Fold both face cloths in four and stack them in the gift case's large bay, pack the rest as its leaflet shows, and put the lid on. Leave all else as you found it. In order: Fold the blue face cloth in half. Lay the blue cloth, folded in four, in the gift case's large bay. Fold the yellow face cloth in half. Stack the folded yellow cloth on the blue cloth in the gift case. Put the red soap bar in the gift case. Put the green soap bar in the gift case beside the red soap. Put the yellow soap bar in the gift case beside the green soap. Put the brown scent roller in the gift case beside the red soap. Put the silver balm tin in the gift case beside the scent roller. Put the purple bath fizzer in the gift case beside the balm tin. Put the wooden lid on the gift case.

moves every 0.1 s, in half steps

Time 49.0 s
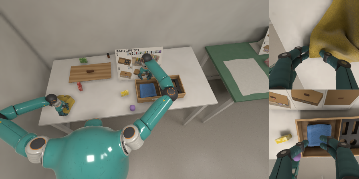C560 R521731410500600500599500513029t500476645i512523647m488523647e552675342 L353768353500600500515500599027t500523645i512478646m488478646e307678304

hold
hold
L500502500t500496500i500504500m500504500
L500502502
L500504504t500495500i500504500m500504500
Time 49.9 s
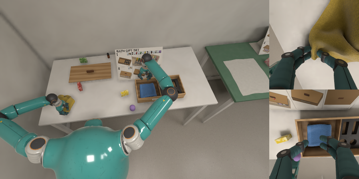C560 R521731410500600500599500513029t500476645i512523647m488523647e552675342 L353768354500600500515500599012t500515645i512485646m488485646e307679304

L499502506t500496500i500504500m500505500
L500502504t500496500i500505500m500505500
Lt500497501i500505500m500505500
L500504500t500497501i500505500m500505500
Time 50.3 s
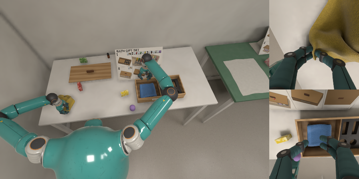C560 R521731410500600500599500513029t500476645i512523647m488523647e552675342 L353768355500600500515500599003t500511645i512490647m488490647e308679305

Lt500496501i500505500m500505500
Lt500495500i500505500m500506500
Lt500500499i500506499m500507499
Lt500500499i500507499m500508499
R496500500500500502500t500502500i500498500m500498500 L500498498i500508499m500504498
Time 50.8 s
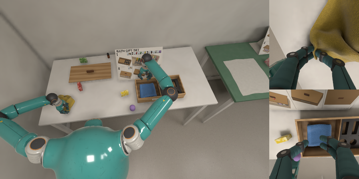C560 R521731410500600500599500513029t500476645i512523647m488523647e552675342 L353768355500600500515500599001t500512646i512493648m488494648e308679305

R492498497502498504500t500505499i500495499m500496499 L502486500i500505499m500504498
R485496494505494505500t500500501i500499500m500499500e509490491 L505464505t500488495i500508495m500510495
R475494489507490507500t500499500 L507438507502502500500t500479489i500515491m500518491
R466492484511486511500i500502500 L509416507502506500500t500472485i500520488m500523488
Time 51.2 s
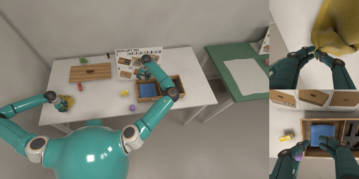C560 R517730408495600504598504518026t500478645i512521647m488521646e554674340 L354758356500600501516499599000t500511646i512495647m488495647e307676304

R460492481512484516500t500499500 L511400509502514500500
R456492479514482516500 L513390512502524502500
R452490478516482516500 L513386510502534502500t500474486m500521489
R454492478516482514500 L513388510502542502500e507454495
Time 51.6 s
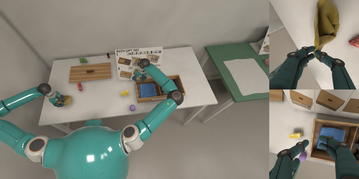C560 R507728404483598514594512532027t500477645i512522646m488521646e559674335 L357735358499600502536498593000t500511645i512495647m488496647e308667302

R454492478516482514500 L515388510504548500500
R452492478516482514500 L520390517506554503500
R452490478516482514500 L530402522505554505500
R452492478518482514500 L545418532503554504500
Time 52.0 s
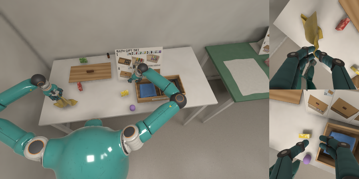C560 R496726399471593523587516546027t500477645i512522646m488521646e562674331 L362712361498600507568496573000t500510645i512495647m488496647e310659303

R452492478518482514500 L559430541503554504500
R454494478519484512500 L574444551505554505500
R454492480521484513500 L584456558505552505500e562482574
R454492480521484511500 L587462561505552507500e572482575
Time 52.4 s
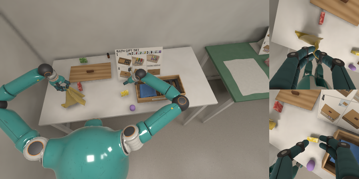C560 R486724395459586532580516558027t500477645i512522646m488521646e565674327 L378701373498599511591497540000t500510645i512495647m488496647e321656318

R454492480521484511500 L589464561505552507500e578484572
R454494478521486511500 L591466563505554507500
R454492478521486511500 L589466563505554507500
R452492478523486511500 L589464561505552507500
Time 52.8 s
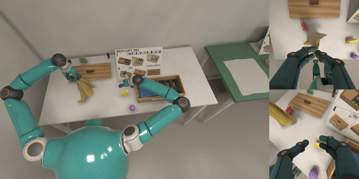C560 R477722391451578539573512568027t500477645i512522646m488521646e566674325 L395694384498599514600501507000t500510645i512495647m488496647e339653332

R452494478523486511500 L589464561507552509500
R454494478521486509500 L587464561507550509500
R458494481521488509500 L582468556505548509500
R464494484519490506500 L569474549505542509500
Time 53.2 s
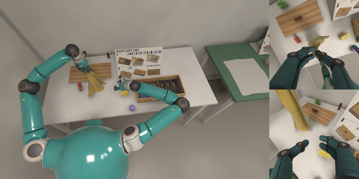C560 R466721386441566546564504577027t500477645i512522646m488521646e567677325 L416686398498598518594509467000t500510645i512495647m488496647e360650341

R471496486513492506500 L550480536505532507500
R479496491510494503500e498502504 L533486524504520502500
L517492512502510502500
R496500498 L505496505502504500500
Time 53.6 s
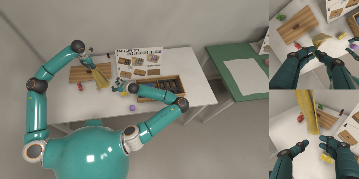C560 R462720385438562548562500579027t500477645i512522646m488521646e566678326 L422683403497598521588512455000t500510645i512495647m488496647e372649342

hold
R500500500
hold
hold
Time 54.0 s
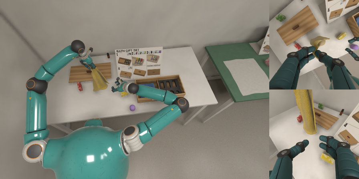C560 R462720385438562548562500579027t500477645i512522646m488521646e566678326 L422683403498598521588512455000t500510645i512495647m488496647e371649343

hold
hold
hold
hold
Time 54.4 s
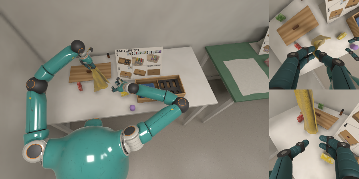C560 R462720385438562548562500579027t500477645i512522646m488521646e566678326 L422683403498598521588512455000t500510645i512495647m488496647e371649343

hold
hold
hold
hold
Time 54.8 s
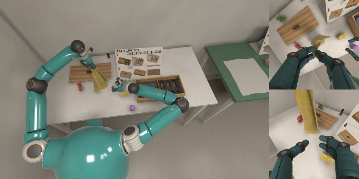C560 R462720385438562548562500579027t500477645i512522646m488521646e566678326 L422683403498598521588512455000t500510645i512495647m488496647e371649342

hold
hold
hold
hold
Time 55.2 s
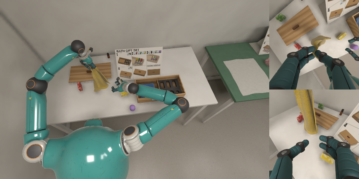C560 R462720385438562548562500579027t500477645i512522646m488521646e566678326 L422683403498598521588512455000t500510645i512495647m488496647e371649342

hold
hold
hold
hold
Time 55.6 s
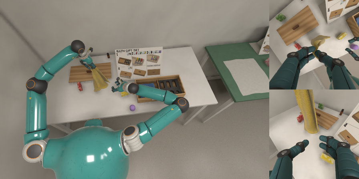C560 R462720385438562548562500579027t500477645i512522646m488521646e566678326 L422683403498598521588512455000t500510645i512495647m488496647e371649342

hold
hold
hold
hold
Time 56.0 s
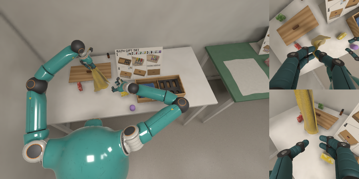C560 R462720385438562548562500579027t500477645i512522646m488521646e566678326 L422683403498598521588512455000t500510645i512495647m488496647e371649342

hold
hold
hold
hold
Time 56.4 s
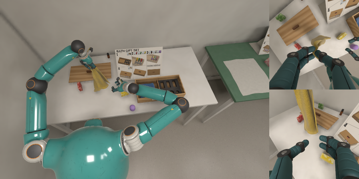C560 R462720385438562548562500579027t500477645i512522646m488521646e566678326 L422683403498598521588512455000t500510645i512495647m488496647e371649342

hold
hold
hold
R495506507
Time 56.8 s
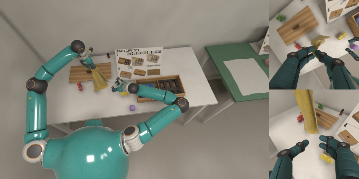C560 R462720385438562548562500579027t500477645i512522646m488521646e566678326 L422683403498598521588512455000t500510645i512495647m488496647e371649342

R488514515502498500500
R479524526
R473530537500496502500
R468534545500496502500
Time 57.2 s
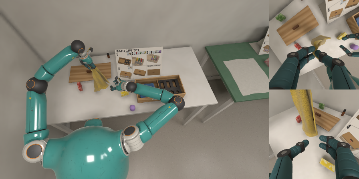C560 R457725391437562547560501580027t500477645i512522646m488521646e563683331 L422683403498598521588512455000t500510645i512495647m488496647e371649343

R466534544502496500500
R467530540502496500500
R467522536
R470514529500498500500
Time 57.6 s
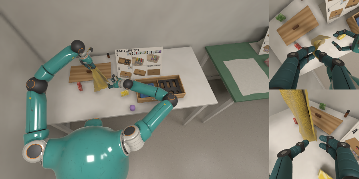C560 R450731400435561546558500582027t500477645i512522646m488521646e555690339 L422683403498598521588512455000t500510645i512495647m488496647e371649343

R473506521
R476502517
R478500515
R482500512
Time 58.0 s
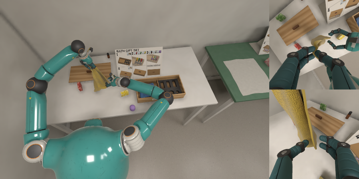C560 R445732403435561545557500582027t500477645i512522646m488521646e550693343 L422683403498598521588512455000t500510645i512495647m488496647e371649343

R489500509
hold
R498498502
hold
R500500500
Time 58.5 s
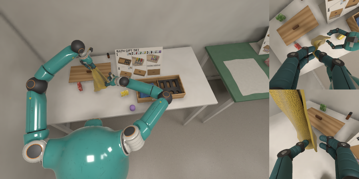C560 R444731404435561545557500582027t500477645i512522646m488521646e549693344 L422683403498598521588512455000t500510645i512495647m488496647e371649343

hold
hold
hold
hold
R498500502t500505500i500495500m500495500
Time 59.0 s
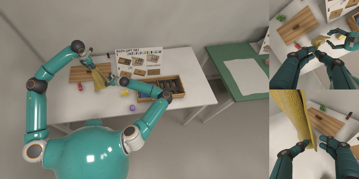C560 R444732404435561545557500582027t500477645i512522646m488521646e549693344 L422683403498598521588512455000t500510645i512495647m488496647e371649342

hold
R498500502t500505500
Rt500505500i500495500m500495500
Rt500505500i500495500m500495500
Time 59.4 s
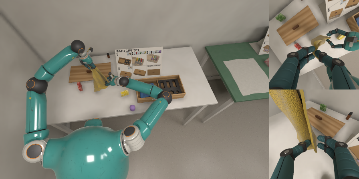C560 R444732404435561545557500582017t500483645i512517646m488516646e548693345 L422683403498598521588512455000t500510645i512495647m488496647e371649342

Rt500505500i500495500
Rt500505500i500495500m500495500
Rt500505500i500495500m500495500
Rt500505500i500495500m500495500
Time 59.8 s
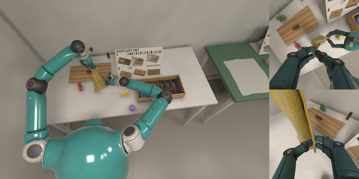C560 R444732404435561545557500582003t500489645i512510647m488510647e548693345 L422683403498598521588512455000t500510645i512495647m488496647e371649342

R500496496500500498500t500505500i500495500m500495500 L498502496500502500500
R504490486501498494500t500505500i500495500m500495500 L493504487498504502500
R507482475498494486500t500506500i500494500m500494500 L487508472496510502500
R509470459497490477500t500502499i500493499m500493499 L481514455494516501500
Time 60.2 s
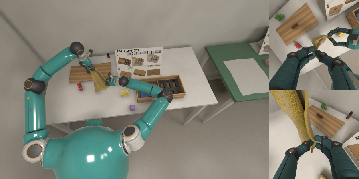C560 R445729401439566543555497583001t500491647i512509648m488508648e549690345 L420684399498598520586512450000t500510645i512495647m488496647e368649342

R510460447494484467500i500492499m500492499 L473520440492524503500
R514452435491478457500t500509496i500493497m500494497 L467526425489532505500
R515446427490472448500t500516493i500490495m500490495 L463528419487536505500
R517446426486470448500t500523489i500486492m500486492e461422521 L462528417488538503500
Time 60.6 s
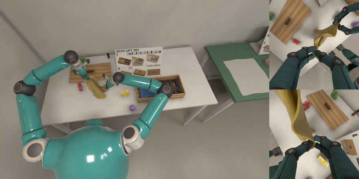C560 R448719386457585530537487592000t500490647i512507648m488506648e546677347 L413690383498599513571510431000t500510645i512495646m488496647e354652339

R515446425482468449500t500523489i500484492m500484492 L462528417488538503500
R515446427480466449500 L462528417486538502500
R515446427479466453500 L463526419486538500500e443512473
R514450431481468459500 L465526423488534501500
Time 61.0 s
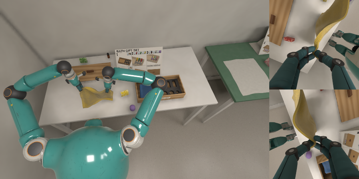C560 R453708370484598510510491599000t500491647i512507648m488506648e536663352 L405696365500600505549504413000t500510645i512495646m488496647e340655334

R513458439482474466500 L470524432490528501500
R510468453487482476500 L478518447492520499500
R508478469490488485500 L486512466494512499500
R504488484 L492506483
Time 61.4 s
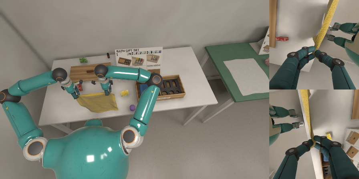C560 R455701361499600500497499600000t500491647i512507648m488506648e529657353 L401700355500600500537500407000t500510645i512495646m488496647e333658330

R503496494498498498500 L497502494
hold
L498500500500500500500
hold
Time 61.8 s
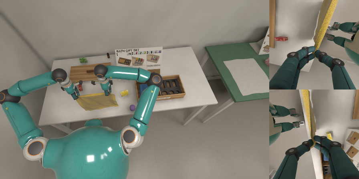C560 R455701361500600500496500600000t500491647i512507648m488506648e528657354 L401700354500600500537500407000t500510645i512495646m488496647e332658330

hold
hold
hold
R501508508 L497508510
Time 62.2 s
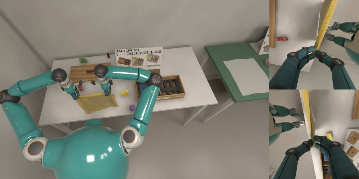C560 R455701361500600500496500600000t500491647i512507648m488506648e528657354 L401700354500600500537500407000t500510645i512495646m488496647e332658330

R500518518 L496516518500500502500
R498530534 L494528534
R496538550502502500500 L492536547
R492542568504502500500e487520510 L490542565504498500500
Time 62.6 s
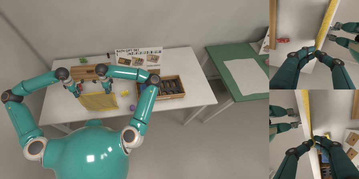C560 R454708368500600500496500600000t500491647i512507648m488506648e527660355 L400706362500600500537500407000t500510645i512495646m488496647e333661331

R490544579 L488544579506498501500
R491540590506500501500 L487540589506500503500
R491540594508500501500 L487538591506500503500
R491538594510502501500 L487538593508500501500
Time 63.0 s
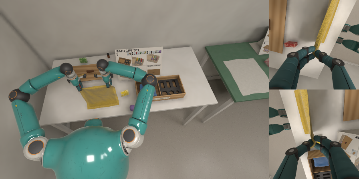C560 R452716387500600504496496600000t500491647i512507648m488506648e522665358 L398714380499600504537504407000t500510645i512495646m488496647e337667335

R491540592510502501500 L487542591510498501500
R491548588512500501500 L488548585512498503500
R494556586512500501500 L488554583514500504500
R494564580514500502500 L489562577514500502500
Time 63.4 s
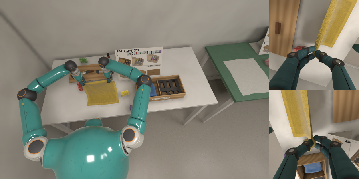C560 R450726405499599511497489599000t500491647i512507648m488506648e516671361 L396724398498599511537511408000t500510645i512495646m488496647e343672340

R493568576516500502500 L487568573514500502500
R493570574516500502500 L487572571514500504500
R496570570516500502500 L488570569516500504500
R497562562514502502500 L491560561514498502500
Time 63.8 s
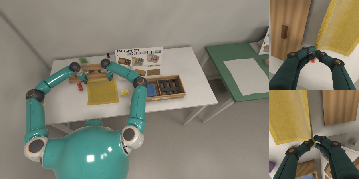C560 R448740419498598520497480598000t500491647i512507648m488506648e510679363 L394739413497598520537520409000t500509645i512495646m488496647e348680343

R498552552512502501500 L492552551512498501500
R497536540510500501500 L491538537
R501526526 L493526525506500503500
R502514514504500500500 L494512513
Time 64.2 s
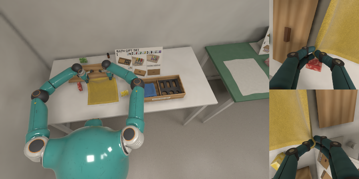C560 R447747426497597525497475597000t500492647i512507648m488506648e505683363 L393746420497597525537524410000t500509645i512495646m488496647e352685344

hold
R504502502 L496500502
hold
hold
hold
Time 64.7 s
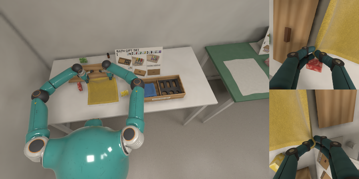C560 R447747426497597525497475597000t500492647i512507648m488506648e505684363 L393746420497597525537525410000t500509645i512495646m488496647e352685344

R505504489504500500500 L499502490504500500500
R509504473508502501500 L501504472508500501500
R514508449514502500500 L504506448514500502500t500476486
R517510429520502500500 L508506431520498502500
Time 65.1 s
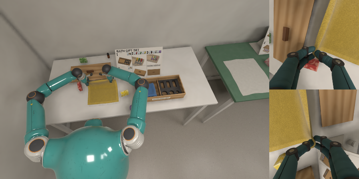C560 R448748419497595532498467595000t500492647i512507648m488507648e512683362 L394747412496595532536532412000t500509645i512495646m488496647e346685342

R518514414522500503500 L510510415522498503500
R519514408522500503500 L513512409522500503500
R519518410520502502500 L511516411522500503500
R516524415520502502500 L508522416520500502500
